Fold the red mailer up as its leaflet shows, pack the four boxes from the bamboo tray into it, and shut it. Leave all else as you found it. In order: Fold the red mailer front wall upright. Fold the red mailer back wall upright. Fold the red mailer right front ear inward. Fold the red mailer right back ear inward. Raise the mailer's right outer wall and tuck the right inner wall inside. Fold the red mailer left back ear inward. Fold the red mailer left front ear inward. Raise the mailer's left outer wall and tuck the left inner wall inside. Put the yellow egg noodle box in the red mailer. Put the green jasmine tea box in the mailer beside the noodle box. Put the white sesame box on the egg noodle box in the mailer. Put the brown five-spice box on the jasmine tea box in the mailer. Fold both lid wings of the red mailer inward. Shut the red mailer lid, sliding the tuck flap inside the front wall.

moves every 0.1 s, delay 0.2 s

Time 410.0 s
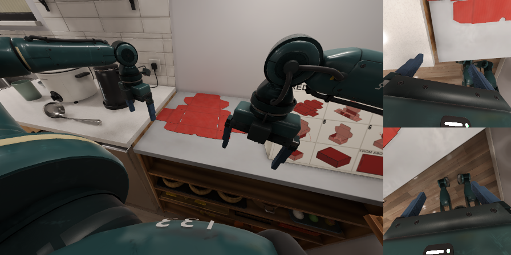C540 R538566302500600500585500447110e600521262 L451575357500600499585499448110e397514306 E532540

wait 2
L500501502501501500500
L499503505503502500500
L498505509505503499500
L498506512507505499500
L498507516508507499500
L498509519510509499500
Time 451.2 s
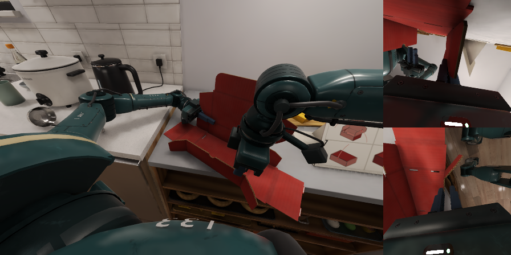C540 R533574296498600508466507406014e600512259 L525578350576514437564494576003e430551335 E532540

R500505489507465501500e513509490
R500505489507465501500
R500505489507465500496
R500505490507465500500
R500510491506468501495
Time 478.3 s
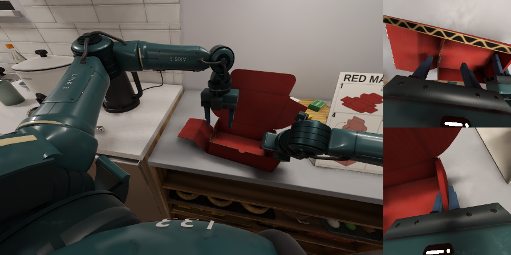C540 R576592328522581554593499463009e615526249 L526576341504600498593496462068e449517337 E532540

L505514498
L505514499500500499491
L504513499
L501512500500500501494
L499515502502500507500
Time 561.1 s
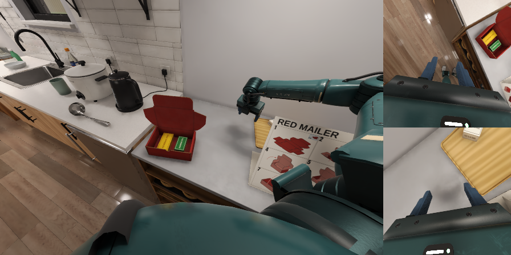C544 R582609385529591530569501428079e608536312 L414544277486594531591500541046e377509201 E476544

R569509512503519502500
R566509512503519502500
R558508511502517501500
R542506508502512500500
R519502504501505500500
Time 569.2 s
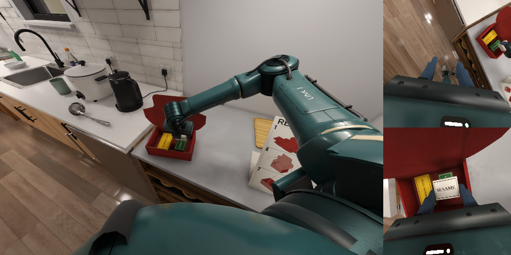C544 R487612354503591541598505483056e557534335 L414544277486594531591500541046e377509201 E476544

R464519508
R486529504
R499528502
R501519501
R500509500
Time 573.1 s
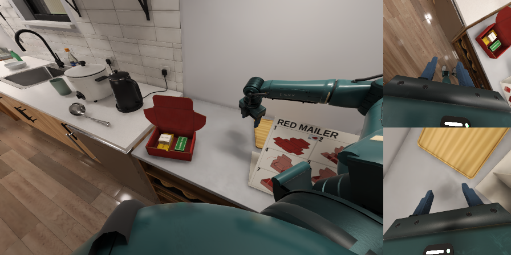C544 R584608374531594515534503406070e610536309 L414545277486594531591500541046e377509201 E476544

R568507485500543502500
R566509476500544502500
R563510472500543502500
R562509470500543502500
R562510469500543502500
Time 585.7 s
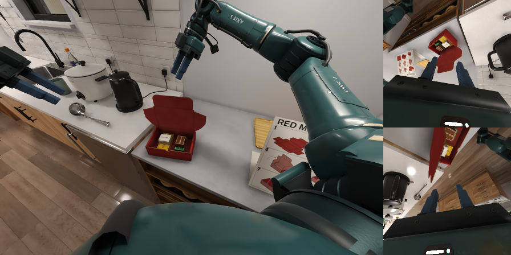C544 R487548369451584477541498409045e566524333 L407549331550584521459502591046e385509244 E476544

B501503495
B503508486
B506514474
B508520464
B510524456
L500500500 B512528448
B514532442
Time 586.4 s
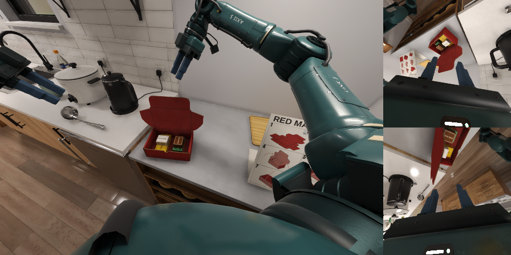C544 R487548369451584477541498409045e566524333 L407549331550584521459501591046e385509244 E476544

B515534437
B516536434
B516536433
B515535434
B515534436
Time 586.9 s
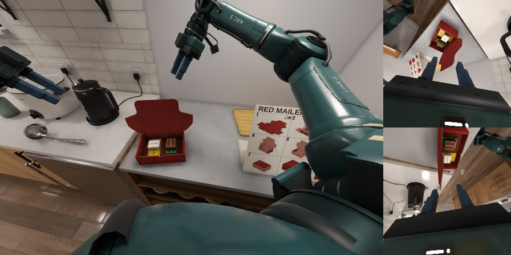C544 R487548369451584477541499409045e566524333 L407549331550584521459502591046e385509244 E476544

B514532440
B513529446
B511525454
B508520463
B506515472
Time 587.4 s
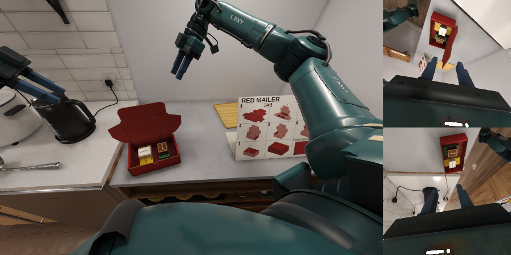C544 R487548369451584477541498409045e566524333 L407549331550584521459502591046e385509244 E476544

B504510482
hold
hold
hold
R501500500
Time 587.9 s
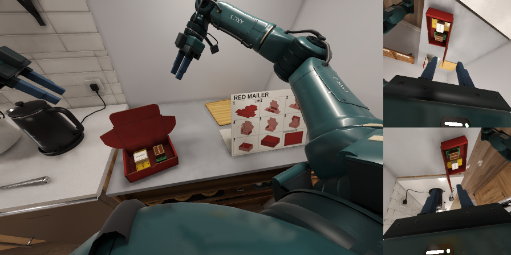C544 R487548369451584477541498409045e566524332 L407549331550584521459502591046e385509244 E476544

hold
hold
R500501500 L500501500
R500505500e500506500 L500505500e500506500
R500512500e500512500 L500512500e500512500
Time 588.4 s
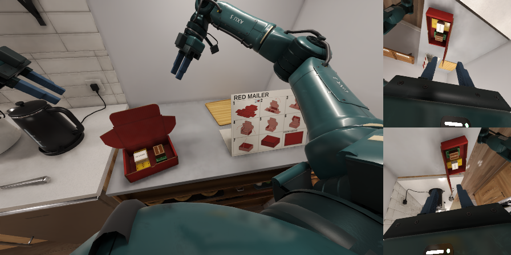C544 R487548369451584477541498409045e566524333 L407549331550584521459502591046e385509244 E476544

R500519500e500518500 L500519500e500518500
R500523500e501522500 L500523500e500522500
R500527500e501525500 L500528500e499525500
R500527500e501525500 L500527500e499525500
R500524500e500523500 L500524500e500523500
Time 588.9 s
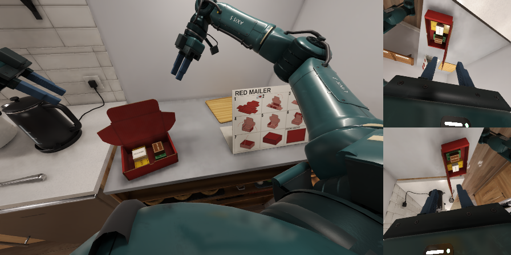C544 R487549369451584477541498409045e566524333 L407549331550584521459502591046e385509244 E476544

R500522500e500523500 L500522500e500523500
R500522500e500523500 L500522500e500523500
R500522500e500522500 L500522500e500522500
R500521500e500521500 L500522500e500521500
R500521500e500521500 L500521500e500521500
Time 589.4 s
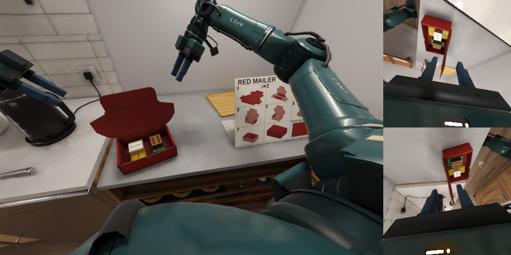C544 R487550369451584477541498409045e566525333 L407550331550584521459501591046e384509244 E476544

R500521500e500521500 L500520500e500521500
R500520500e500520500 L500520500e500521500
R500519500e499520500 L500520500e500520500
R500520500e500521500 L500520500e500520500
R500520500e500520500 L500520500e500520500
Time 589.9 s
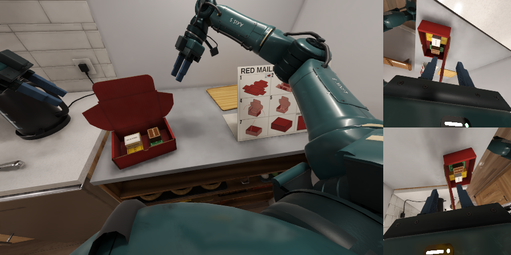C544 R487550369451584477541498409045e566525333 L407550331550584521459501591046e384509244 E476544

R500518500e499519500 L500518500e501519500
R500514500e498517500 L500514500e502518501
R500508500e498511500 L500508500e501511501
hold
hold
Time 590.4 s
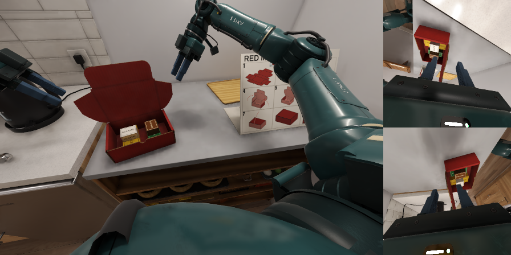C544 R487548369451584477541498409045e566524333 L407549331550584521459502591046e385509244 E476544

hold
L500501500
hold
R497505498 L503505502500500500497
R492514496 L508514504
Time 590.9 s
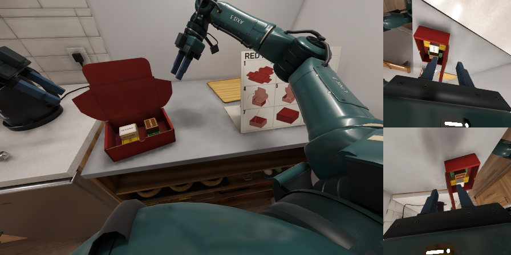C544 R487548369451584477541498409045e566524333 L407549331550584521459502591046e385509244 E476544

R487523495500499500491 L513522507
R485527494501499501500 L515526509501499500493
R486525494501500501474 L514524508501499500475
R490518495 L510518505
R493511497500500500473 L506510503500500500472
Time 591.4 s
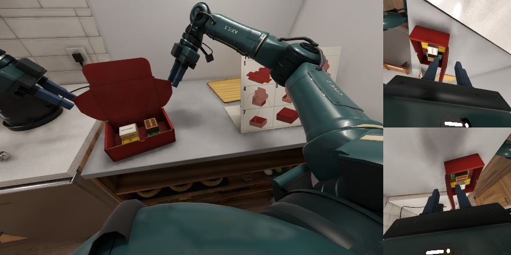C544 R483556367451584477542499409036e565528333 L411556334550584522459501591036e385511246 E476544

R497506499 L503505501
R499502500 L501502500
hold
hold
R501498497500507500500 L502499498500492500500
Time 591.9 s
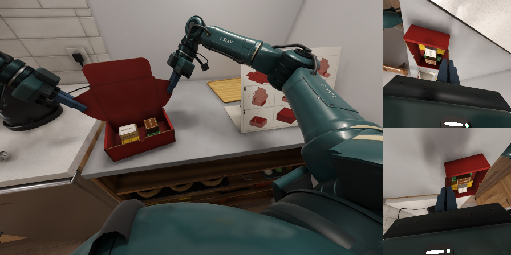C544 R479562365451584477541500409003e565530334 L415562335550584522458501591002e385513248 E476544

R502496494500516500500 L503497495500484500500
R502496492501526500500 L506496494501474500500e495481473
R500497491502533501500 L507497494502468501500e499475472
R498500490502536501500 L509499495502464500500e502477476
R496501490502537501500 L511500497502463500500e509472484
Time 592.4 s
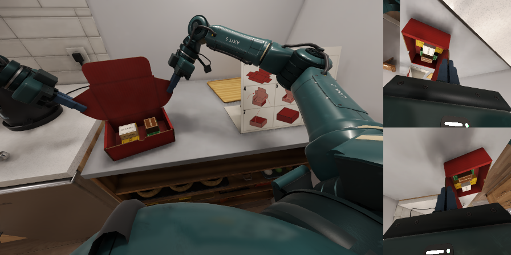C544 R480561363447584489521500402002e572529332 L416561333544584533440500580002e383509241 E476544

R494501491502536502500 L513500499502465499500e522461494
R494501491502534503500 L515501500503467500500
R493502492503530503500 L514502500503470499500e545454508
R491501493503527503500 L512502501503474499500e538468511
R490501494503525503500 L510502503503476499500e530481513
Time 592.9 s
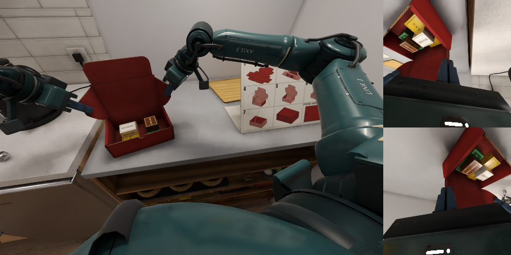C544 R479561359449582527457503410002e579523329 L420561332513582557404496526002e391491234 E476544

R489501496502527504500 L511502505503474498500e524490518
R487502496502529505500 L512502507504470498500e518499523
R487503496505529507500 L512504508508470498500e509508527
R488505496510527509500 L511506507512473499500e502516529
R491508497514519511500 L508509504516482502500e495521526
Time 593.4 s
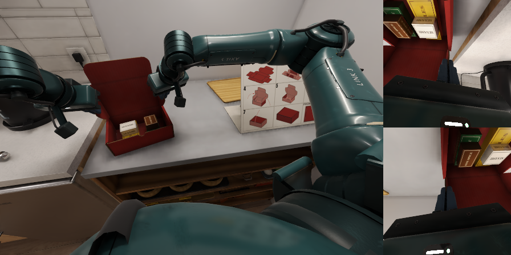C544 R474562356468577555415502448002e564516331 L425562333478577561405497469002e409481244 E476544

R495510498517509511500 L505511502519491504500e488527523
R498511498520502510500 L503513502520498506500e483533522
R499512499520499509500 L501514502519501507500e481538522
R499512501519496507500 L499513502517503508500e486533519
R499509503517494504500 L498511503513506508500e493522513
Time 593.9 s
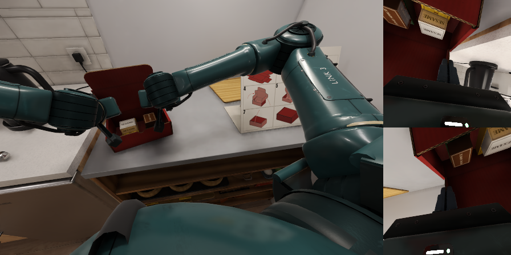C544 R471566354472556578405496469002e556519333 L428566334459555573414503449002e405491254 E476544

R500507504513493501500e502506501 L497509504509508507500
R499505505511493500500e496485497 L497507504506508507500
R499503505507495499500e495477496 L498505504503506505500
R499501503503497499500e497486497
hold
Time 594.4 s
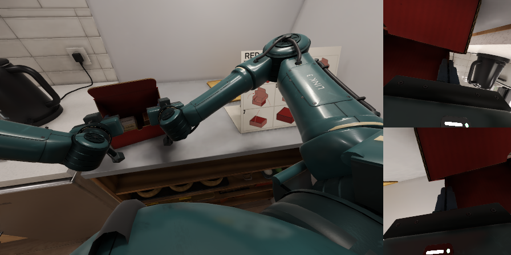C544 R472571356462531587408499460002e555521333 L426571335460530586409500458002e402501261 E476544

hold
R499499501500499500514
hold
hold
hold
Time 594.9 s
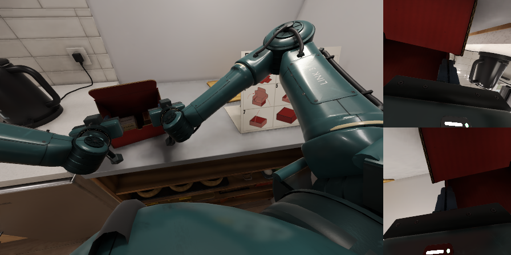C544 R472571356460530587409501458008e554518332 L426571335461529587409498459002e402502261 E476544

R500500500
R505496490
R512491478500499499507
R519484480498492491500
R524479492496484480508e553464479
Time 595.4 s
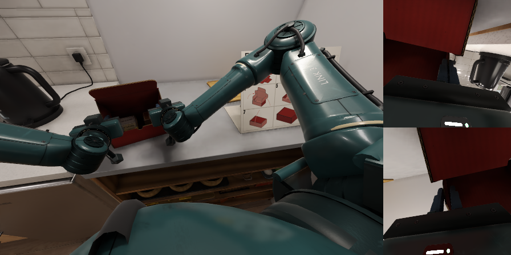C544 R472571355460530587410501457016e555518332 L426571335461529588408499460002e402502261 E476544

R524476501494479475500e565464470
R520475503493477474504e561476469
R513474505493477475500
R506473507494478477500
R500473509494479477504
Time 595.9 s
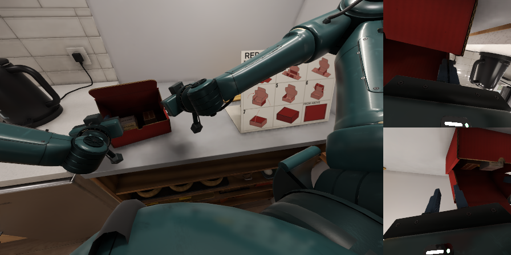C544 R483560350451551571429523434033e579505322 L426571335461529588408499460002e402502261 E476544

R495472510494480477500e490480491
R492470510494479477500e482492503
R490470509494478475500e472495510
R485473506493477475504e458492511
R472480499493476475500e441489509
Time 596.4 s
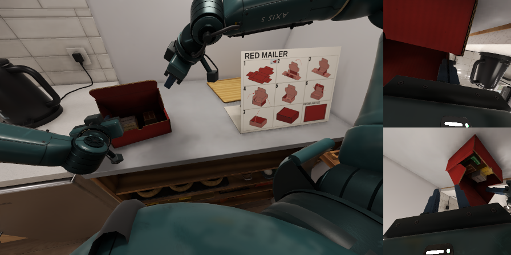C544 R483544355455577546471536411037e581494315 L427571335462529588408499460002e402502261 E476544

R460489492494478476500
R450496486495480478500
R449503485495483482500
R457513486496486486500
R470521488498490490504
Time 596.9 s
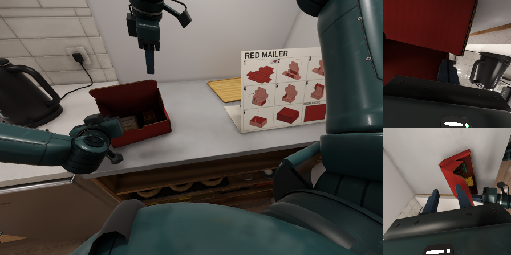C544 R467535354480596522523526406041e549490318 L427571335462529588408498460002e402502261 E476544

R488521489500495495500
R500519490500499498506
R504520493
R503523496500500500505e506502504
R502526499e505503504
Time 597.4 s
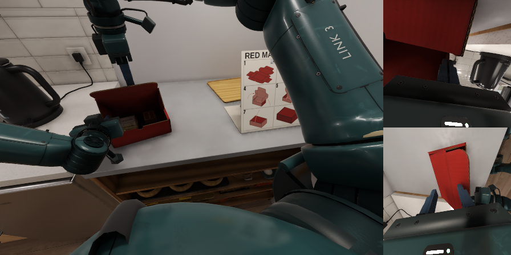C544 R454543347493598516541517410049e530494317 L427571335462528588408499461002e402502261 E476544

R501525501501500501496
R499521505502500501500
R498517508504501502487
R497514509506501503500
R497510508507500503488
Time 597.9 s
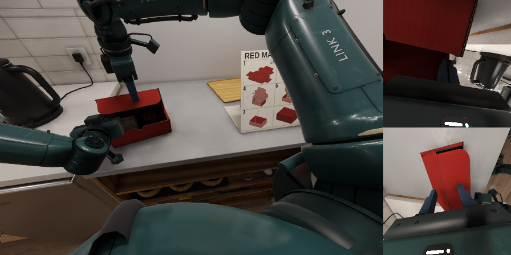C544 R455553345492598516541518411051e532496319 L426571335462528588408498460002e402502261 E476544

R498507506507500503500
R498505505507500503500
R499504503504500502497
L501501499500501498514
hold
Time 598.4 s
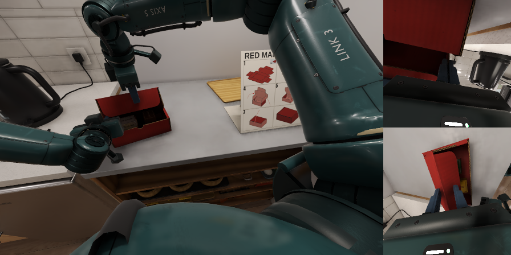C544 R454557348488596527540529413031e533496319 L426571336461528587409498460002e402502262 E476544

hold
hold
L502498497
L507494483
R500503502 L508490471497500499510
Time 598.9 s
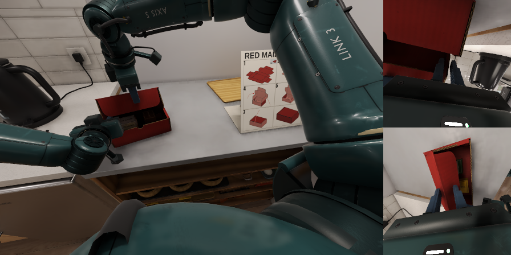C544 R454557348488595528540531413029e533495319 L426572335462529588408499460016e401502261 E476544

R501505501501501501500 L499487467491500496500e479489469
R502507499503501502497 L488485469484500493521e465493450
R503511497506500503500 L479486474479499491500e460500440
R504514495509500504500 L475488479477500491515e464507440
R505518494514501506500 L474489482478500490500e471512447
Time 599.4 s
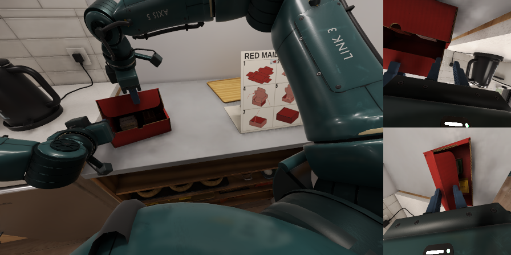C544 R454558347486594530539533414028e534495319 L427566322463542583408499460035e393498249 E476544

R505520493517501507500 L478490484481500491500e482509461
R505522492517501507500 L488494491489501495500
R505521493513500506506 L497499497
R505519493507500504500
R505517492500500500516
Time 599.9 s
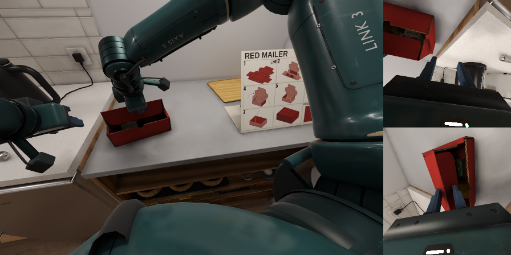C544 R456566344477582553534558425028e536489315 L416561313472572564408500460050e381502225 E476544

R507515488492500496500e499503502
R507514484486500494510
R506512485481500492500
R504511490479500490500
R503509494478500490500
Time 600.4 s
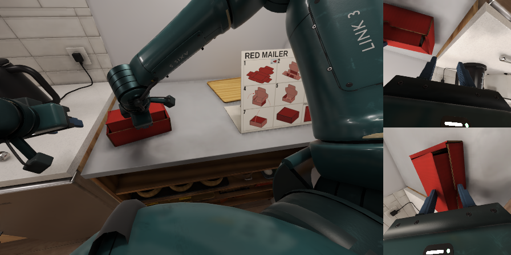C544 R459574338478584550534555424054e535489315 L416561313472572564408500460050e381502225 E476544

R502508495479500491500
R501507497484500493500
R500505499489500495503
hold
hold
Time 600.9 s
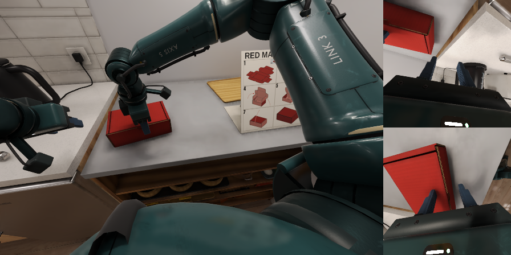C544 R460578334492598517540519410054e535499322 L416561312472572564408500460050e381502225 E476544

hold
hold
R503484502
R508468504500500500503
R518460509
R529464513500500500506e532485496
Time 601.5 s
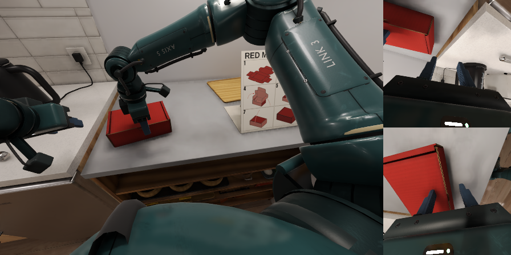C544 R461577334494599513540514410057e535500323 L416561312472572564408500460050e381502225 E476544

R538469517e538488496
R541474519500500500504e540493497
R539479518
R533482515
R519489509
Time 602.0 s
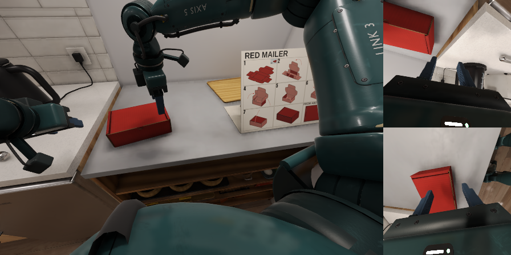C544 R476559341494599513540514410070e552494321 L416561313472572564408500460050e381502225 E476544

hold
R500500500
hold
hold
hold
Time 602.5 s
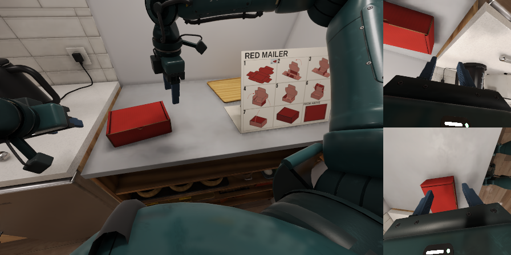C544 R485554346494599513540514410070e561494320 L416561313472572564408500460050e381502225 E476544

hold
hold
hold
hold
hold
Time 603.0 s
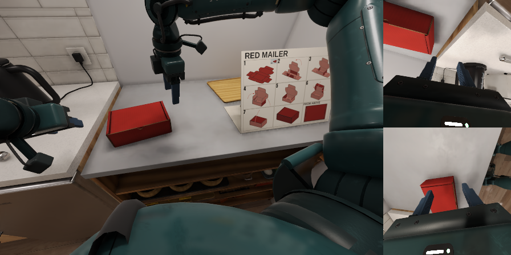C544 R485554346494599513540514410070e561494320 L416561313472572564408500460050e381502225 E476544

hold
hold
hold
hold
hold
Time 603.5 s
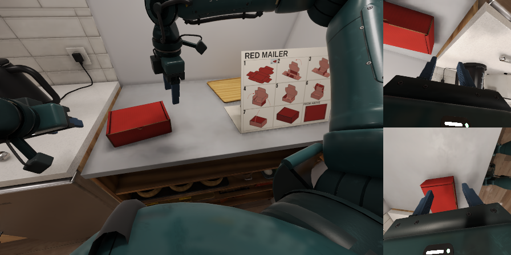C544 R485554346494599513540514410070e561494320 L416561313472572564408500460050e381502225 E476544

done
